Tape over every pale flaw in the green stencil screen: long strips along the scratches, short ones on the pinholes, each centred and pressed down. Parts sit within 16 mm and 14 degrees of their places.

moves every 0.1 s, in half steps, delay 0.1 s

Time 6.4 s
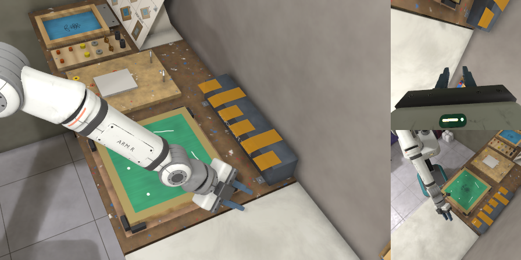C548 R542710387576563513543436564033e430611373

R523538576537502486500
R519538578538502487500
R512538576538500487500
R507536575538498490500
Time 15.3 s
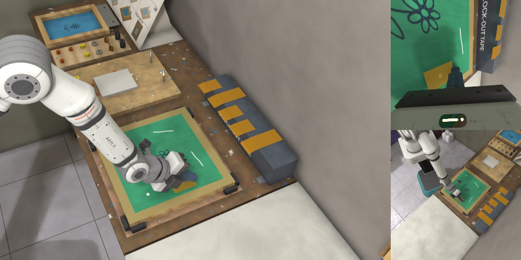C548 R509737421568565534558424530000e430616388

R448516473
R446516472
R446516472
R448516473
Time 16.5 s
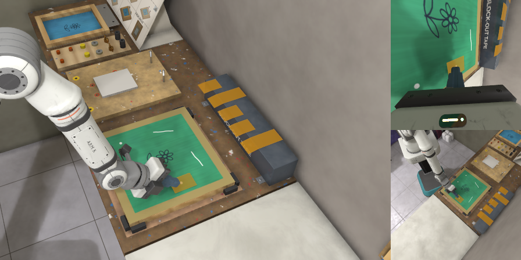C548 R499734417568564535557424530004e426610387

R563470585511500480500
R565474587511500477500
R567478589511500475500
R570482586511500475500
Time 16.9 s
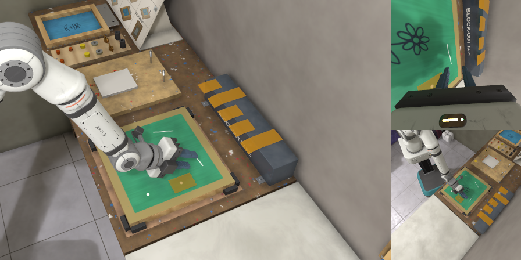C548 R511728434576552539546414524032e427616396

R571490576511500477500
R570494566510500482500
R560500548507500487500
R547502530506500491500
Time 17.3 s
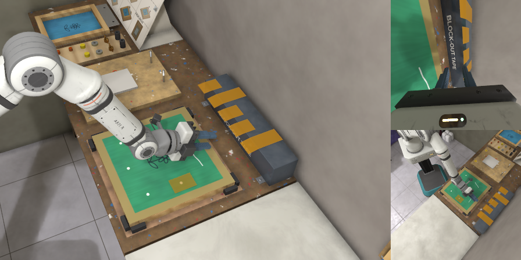C548 R526726449583537542533407517032e431627403

R528502511
hold
hold
hold
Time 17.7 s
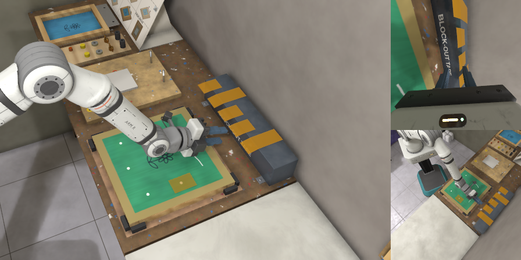C548 R531726452584534543531406516032e433630403

hold
R516500510
R531500517
R535502518
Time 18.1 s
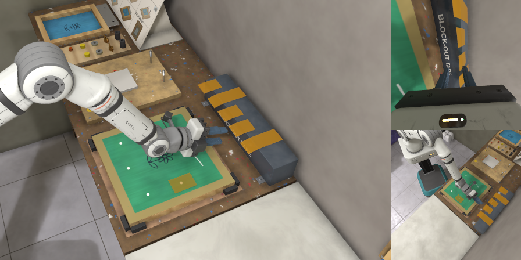C548 R533726453584534543531406516032e433632404

R530500515499500499468
R526496514
R523496514500500500500
R516496507
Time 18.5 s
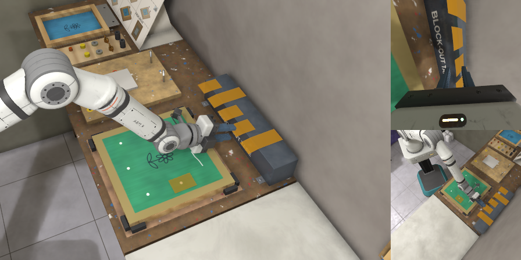C548 R539726456584534543530406516019e435636405

hold
hold
hold
hold
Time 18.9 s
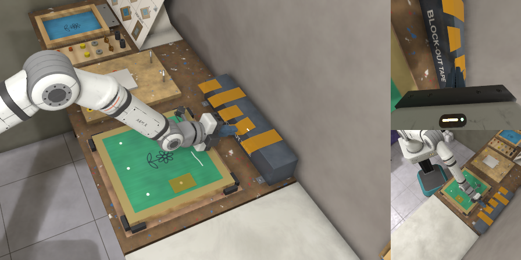C548 R540726457584534543531406516000e435636405

hold
hold
R511482506
R521462513
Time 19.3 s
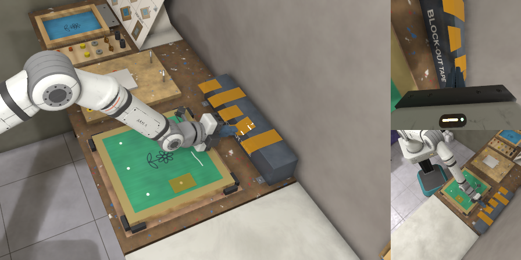C548 R540726457584534543531406516000e435636404

R527444515
R518438510
R482446493499500501500
R439464476497500506500
